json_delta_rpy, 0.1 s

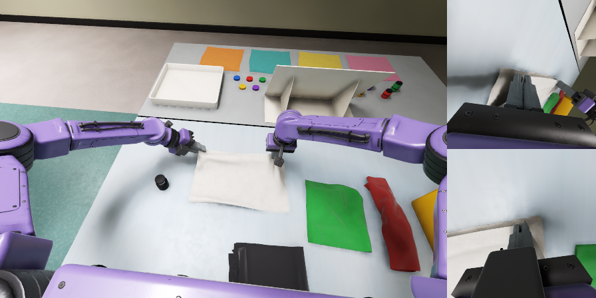R 568 -148 46, 17 -1 -99, 0 -100 1, 3. L 562 138 48, 23 -66 -71, 24 -67 70, 6. Base. Head 6 54. Camera 123 7 683, 58 6 -81, 10 -100 0

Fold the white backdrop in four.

{"right": {"grip": 0.04}, "left": {"grip": 0.00}}
